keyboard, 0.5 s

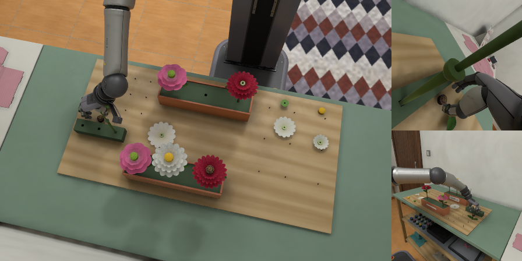R -330 1025 406, -1 100 1, -100 -1 -4, 36, tips 13 15 105, 20 64 105, 5 64 105, -8 34 55. Base. Camera 1859, -1 95 32, 100 1 0

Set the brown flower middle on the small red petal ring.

> f24 index 0 1 0
